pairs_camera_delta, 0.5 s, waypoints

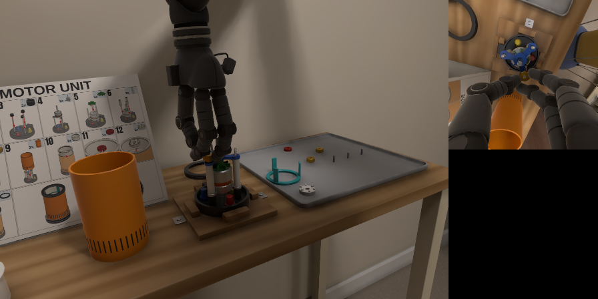R -37 3 527, 7 94 32, 61 21 -76, 0, tips 0 -15 174, 15 18 178, -15 -4 172. Base. Camera 307, -7 -94 -32

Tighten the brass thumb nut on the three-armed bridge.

position x=-1 y=-2 z=+4 rotation rx=+3.6 ry=+45.3 rz=+15.7 thumb thumb_x=+0 thumb_y=+4 thumb_z=-1 index index_x=+0 index_y=-7 index_z=-2 middle middle_x=+0 middle_y=+3 middle_z=+1 | base forward=+0 left=+0 turn_left=+0.0
